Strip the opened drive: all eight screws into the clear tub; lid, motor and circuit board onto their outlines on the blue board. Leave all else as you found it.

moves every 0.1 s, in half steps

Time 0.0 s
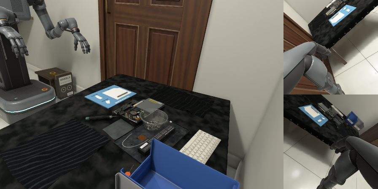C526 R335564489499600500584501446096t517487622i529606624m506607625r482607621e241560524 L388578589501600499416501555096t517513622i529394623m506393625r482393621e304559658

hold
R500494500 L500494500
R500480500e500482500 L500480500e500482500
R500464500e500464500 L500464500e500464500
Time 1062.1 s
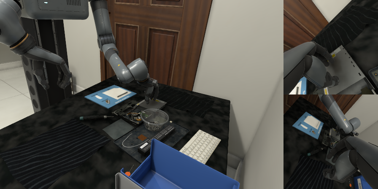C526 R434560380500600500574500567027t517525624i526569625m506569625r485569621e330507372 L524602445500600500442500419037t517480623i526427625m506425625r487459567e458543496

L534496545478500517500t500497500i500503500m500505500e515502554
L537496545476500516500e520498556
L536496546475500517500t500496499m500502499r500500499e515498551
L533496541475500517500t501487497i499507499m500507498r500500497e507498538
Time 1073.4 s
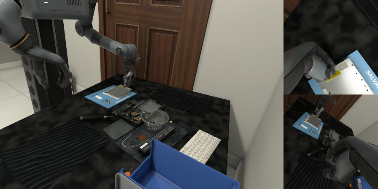C526 R434560380500600500574500567027t517525624i526569625m506569625r485569621e330507372 L487607494465576446459435436000t516458622i524446626m506446625r486457556e414531541

L496504496501496499500
hold
hold
hold
L497502497506500497500t505481492i499515494m500510494
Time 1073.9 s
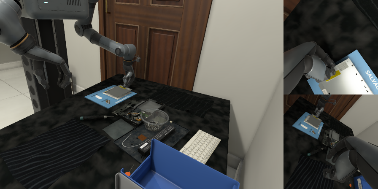C526 R434560380500600500574500567027t517525624i526569625m506569625r485569621e330507372 L487607493466576445459436435000t516458622i524446626m506446625r486457556e413531541

L496498496511500494500t500499500i500501500m500501500
L494496494517500491500t500501500i500499500m500499500
L493498493520500489500t500502499i500500499m500499499e501498507
L494500494523500486500t500502500i500499500m500499499e503498508
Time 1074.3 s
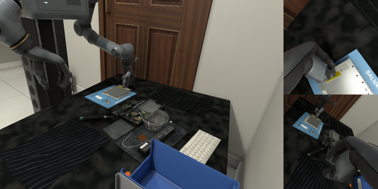C526 R434560380500600500574500567027t517525624i526569625m506569625r485569621e330507372 L486607492471584454455446429001t515462623i524445626m506443626r486457556e412531541

L496500496523500486500t501501499i501494500m500499499e503502500
L499498496521500487500t501507501i501487500m500493500r500502504e509502503
L500498497520500489500t501509501i501488500m500492500r500503506
L501500501518500490500i501490499r500502508
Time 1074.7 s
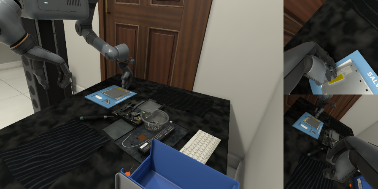C526 R434560380500600500574500567027t517525624i526569625m506569625r485569621e330507372 L486607492480593468451463421013t516467623i525437626m506437625r487459559e413531541

L503502503514500491500i500497498
L504502507508500494500t500502500i500500499r500500504
L506500511507500496500i500502499
L504494510507500496500r500500502
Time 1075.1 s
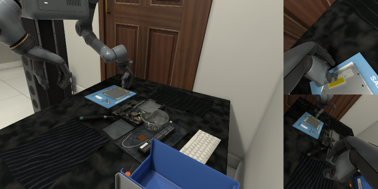C526 R434560380500600500574500567027t517525624i526569625m506569625r485569621e330507372 L487607494485596476449472419020t517471623i525434625m506435625r487460566e414531541

L503490506506500497500
L500480500506500497500e503498506
L500472497507500496500
L496468493508500494500
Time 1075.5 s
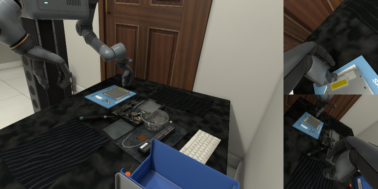C526 R434560380500600500574500567027t517525624i526569625m506569625r485569621e330507372 L488603494488597481448477417020t517471623i525435625m506435625r487460567e414531542

L493468490507500496500
L494476492506500497500
L497484494504500499500
hold
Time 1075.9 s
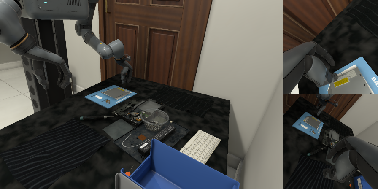C526 R434560380500600500574500567027t517525624i526569625m506569625r485569621e330507372 L486597493491598485448483416020t517471623i525435625m506435625r487460567e413531541

hold
L500500500
hold
L499500499t500503500i500497500m500497500
L493502490503502497500t500509500i501492500m500492500
L486504477508502494500t500514500i501487500m500487500
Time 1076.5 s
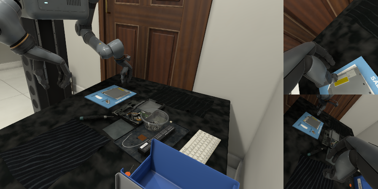C526 R434560380500600500574500567027t517525624i526569625m506569625r485569621e330507372 L486597492491599486447484417026t516475623i525432625m506431625r487460567e413531540

L476506459517504489500t500512500i501488500m500489500
L464508442523504486500
L457510432525506483500e514526455
L457512430525506483500e517526449
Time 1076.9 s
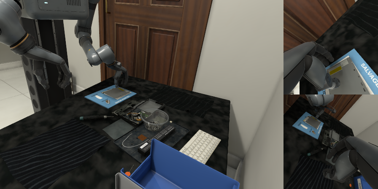C526 R434560380500600500574500567027t517525624i526569625m506569625r485569621e330508372 L479599481501600502444502417049t516486623i527420625m506421625r487460567e415536533

L463514438521504487500e512522448
L468516449514502491500
L476518462507502496500
L483518475
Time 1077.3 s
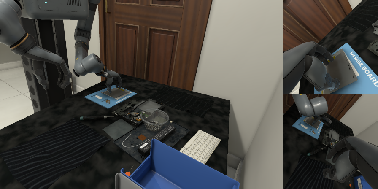C526 R434560380500600500574500567027t517525624i526569625m506569625r485569621e330507372 L472602470510599513443516420050t516486623i527420625m506420625r487460567e417539522

L490514485
L493508490
hold
hold
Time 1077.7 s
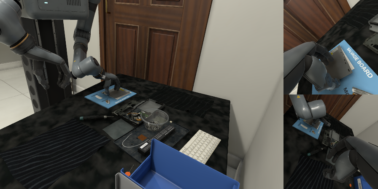C526 R434560380500600500574500567027t517525624i526569625m506569625r485569621e330507372 L470604467509599513443516420050t516486623i527420625m506420625r487460567e416540520

L500500500
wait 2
L501504499
L503510500
L503512503
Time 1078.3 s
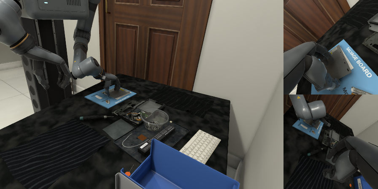C526 R434560380500600500574500567027t517525624i526569625m506569625r485569621e330507372 L471605467509599513443516420050t516486623i527420625m506420625r487460567e417540520

L504510504
L506506503
L506502503
L507500504
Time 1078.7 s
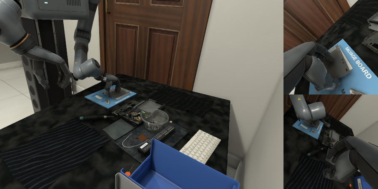C526 R434560380500600500574500567027t517525624i526569625m506569625r485569621e330507372 L472607468509599513443516420050t516486623i527420625m506420625r487460567e417540520

L509500503
L507500501
L504500501
hold
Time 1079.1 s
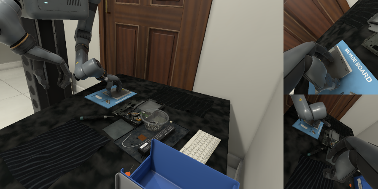C526 R434560380500600500574500567027t517525624i526569625m506569625r485569621e330507372 L473607468509599513443516420050t516486623i527420625m506420625r487460567e418540520

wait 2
L503500500
L506500500
L506500500
hold
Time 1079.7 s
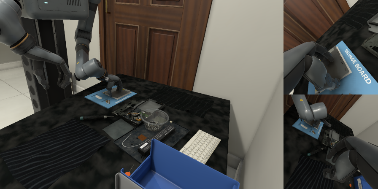C526 R434560380500600500574500567027t517525624i526569625m506569625r485569621e330507372 L474607468509599513443516420050t516486623i527420625m506420625r487460567e418541520

L501498499
L500492497
L500478494
L500466492
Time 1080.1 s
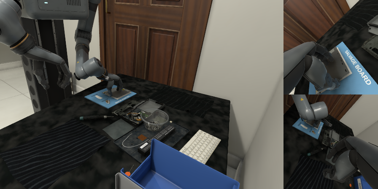C526 R434560380500600500574500567027t517525624i526569625m506569625r485569621e330507372 L474604467509599513443516420050t516486623i527420625m506420625r487460567e418540520

L500464492
L500470494
L500484497
hold
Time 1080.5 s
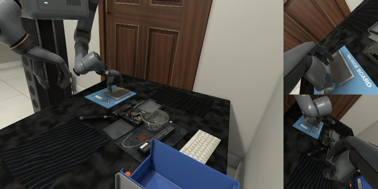C526 R434560380500600500574500567027t517525624i526569625m506569625r485569621e330507372 L474598466509599513443516420050t516486623i527420625m506420625r487460567e417540519

hold
L500500500
Lt500503501i500496501m500504498
Lt500511501i501488502m500520488
Lt501519500i502482501m500533469
Lt501521498i502481498m500528460
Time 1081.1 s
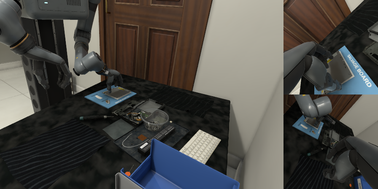C526 R434560380500600500574500567027t517525624i526569625m506569625r485569621e330507372 L474598466509599513443516420056t516497625i528407627m506442611r487460567e417540519

Lt500516497i501488497m500515468
Lt500508498m500503482
Lm500501492
Lm500500496
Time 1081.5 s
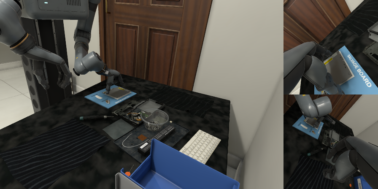C526 R434560380500600500574500567027t517525624i526569625m506569625r485569621e330507372 L474598466509599513443516420069t517512622i529398625m506456578r487460567e417540519

hold
L504498496t500490502i500502500
L513498487499498501500t500489502i499508500
L524496473497496503500t500489501i499509500
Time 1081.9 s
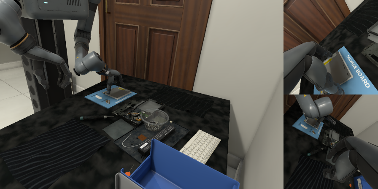C526 R434560380500600500574500567027t517525624i526569625m506569625r485569621e330507372 L475598465509599513443515419059t517505624i528403626m506456575r487460567e418541518

L539494454496496501500t500490498i499507499e536516457
L552492439494494503500t500490492i499507493e563520450
L559492432493492504500t500488486i499509488e584520448
L562490429493492504500t500489486i499511485e587514445
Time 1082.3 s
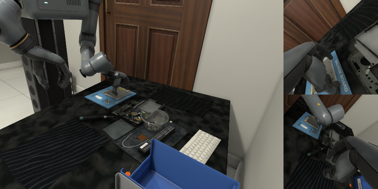C526 R434560380500600500574500567027t517525624i526569625m506569625r485569621e330507372 L485597453506599509447511416038t517491617i527416619m506456575r487460567e430545507

L563490430493492504500t500490491i499510490e579506440
L563490430493492504500t500493497i499506497e564496432
L560490430492492503500t500497499i500502498m500500499r500500499e557490430
L557492430492492503500i500502499r500501500e560486436
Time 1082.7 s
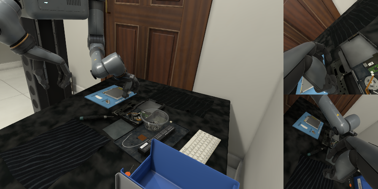C526 R434560380500600500574500567027t517525624i526569625m506569625r485569621e330507372 L498595437502600505451505413023t517481608i526426610m506456575r487460567e446544493

L553496434494494503500i500503498r500500501e567482443
L548500443t500494499i499508498m500500498r500500499e567478454
L541502453497498500500t500500499i500501500m500500501r500499500e559476463
L534504460t500499500i500501501m500500501e546478467
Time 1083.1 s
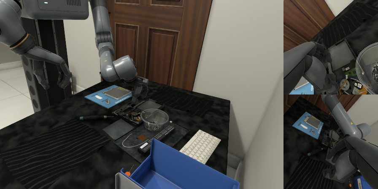C526 R434560380500600500574500567027t517525624i526569625m506569625r485569621e330507372 L509595424501600503454503411018t517478607i526431608m506456574r487460566e460540482

L522504472t501494499i500505499m500500499r500500498e532482476
L514502483t500499501i500500501m500500501r500501500e521490487
Lm500500501r500500501
Li500496501m500500501
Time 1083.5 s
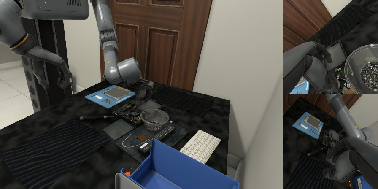C526 R434560380500600500574500567027t517525624i526569625m506569625r485569621e330508372 L512595420501600502454502411016t517477608i526431609m506456575r487460566e465537478

hold
hold
L501508501497500497500
L503516500496498493500e506500508
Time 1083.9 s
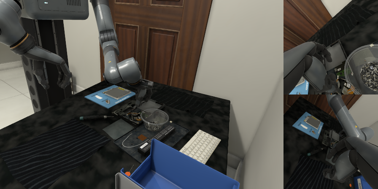C526 R434560380500600500574500567027t517525624i526569625m506569625r485569621e330508372 L512596420502600501454502411019t517478608i526429609m506456575r487459567e465537478

L504526499494496489500e510500513
L504534499490496487500e504502510
L504534501493498490500
L504530501
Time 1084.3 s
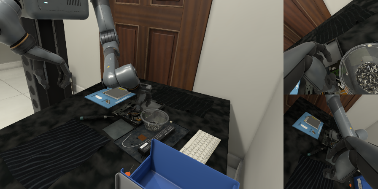C526 R434560380500600500574500567027t517525624i526569625m506569625r485569621e330507372 L513603419510599496456501410019t517478608i526429609m506456575r487459567e466537480

L503528497499500499500
L503526497
L503518500
L501510501
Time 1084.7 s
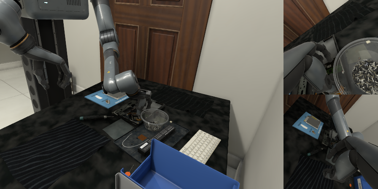C526 R434560380500600500574500567027t517525624i526569625m506569625r485569621e330507372 L514608419510599496456501410019t517478608i526429609m506456575r487459567e465537478

L500504500
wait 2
L500500500
hold
L500502500
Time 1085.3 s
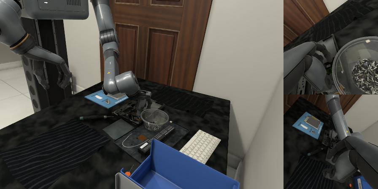C526 R434560380500600500574500567027t517525624i526569625m506569625r485569621e330507372 L514609419510599495456500410019t517478608i526429609m506456575r487459567e465536478

L501504499499500501500
L501506499
L500506500
hold
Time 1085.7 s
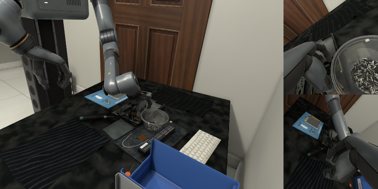C526 R434560380500600500574500567027t517525624i526569625m506569625r485569621e330507372 L514610419510599495456500410019t517478608i526429609m506456575r487459567e465536477

hold
L500500500
hold
hold
L500502500
hold
L500502500
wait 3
L500502500
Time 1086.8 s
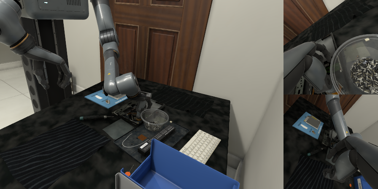C526 R434560380500600500574500567027t517525624i526569625m506569625r485569621e330507372 L514610419510599495456499410018t517478608i526429609m506456575r487459567e465536477

hold
Lt500501500
hold
Lt500501500
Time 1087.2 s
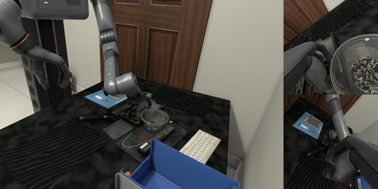C526 R434560380500600500574500567027t517525624i526569625m506569625r485569621e330507372 L514611419510599495456499410018t517478607i526429609m506456575r487459567e465536477

hold
hold
hold
hold
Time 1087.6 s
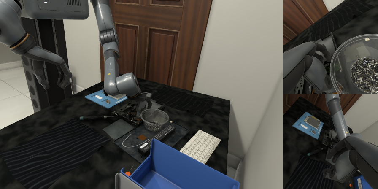C526 R434560380500600500574500567027t517525624i526569625m506569625r485569621e330507372 L514611419510599495456499410019t517478607i526429609m506456575r487459567e465536477

hold
hold
hold
hold
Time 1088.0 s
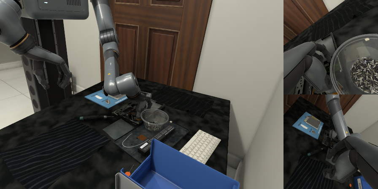C526 R434560380500600500574500567027t517525624i526569625m506569625r485569621e330507372 L514611419510599495456499410019t517478607i526429609m506456575r487459567e465536477

hold
hold
hold
hold
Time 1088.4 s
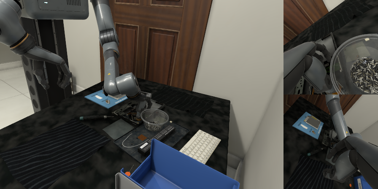C526 R434560380500600500574500567027t517525624i526569625m506569625r485569621e330507372 L514611419510599495456499410019t517478607i526429609m506456575r487459567e465536477

hold
hold
Lt500500501
hold
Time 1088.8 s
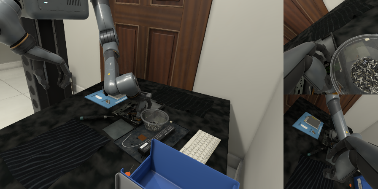C526 R434560380500600500574500567027t517525624i526569625m506569625r485569621e330507372 L514611419510599495456499410019t517478607i526429609m506456575r487459567e465536477

hold
hold
hold
hold
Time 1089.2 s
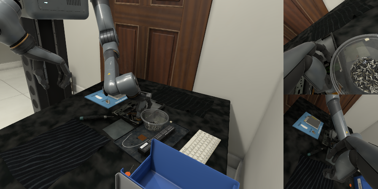C526 R434560380500600500574500567027t517525624i526569625m506569625r485569621e330507372 L514610418510599495456499410018t517478608i526429609m506456575r487459567e465536477

hold
Lt500501501
hold
Lt500501500
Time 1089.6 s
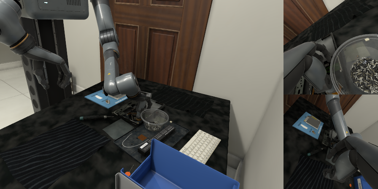C526 R434560380500600500574500567027t517525624i526569625m506569625r485569621e330507372 L514610419510599495456499410018t517478608i526429609m506456575r487459567e465536477

hold
hold
hold
hold
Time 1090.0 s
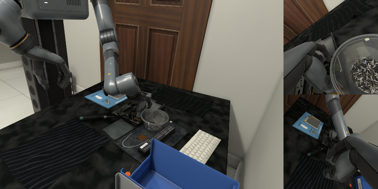C526 R434560380500600500574500567027t517525624i526569625m506569625r485569621e330507372 L514611419510599495456499410019t517478607i526429609m506456575r487459567e465536477

hold
hold
hold
hold
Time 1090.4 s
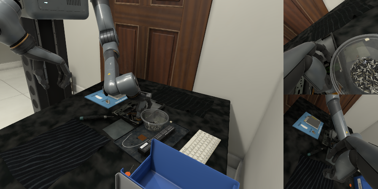C526 R434560380500600500574500567027t517525624i526569625m506569625r485569621e330507372 L514611419510599495456499410019t517478607i526429609m506456575r487459567e465536477

hold
Lt500501501
hold
hold
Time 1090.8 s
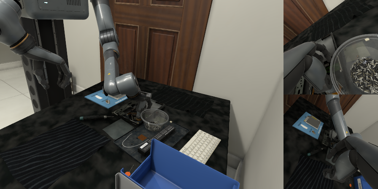C526 R434560380500600500574500567027t517525624i526569625m506569625r485569621e330507372 L514610419510599495456499410019t517478608i526429609m506456575r487459567e465536477

hold
hold
hold
hold
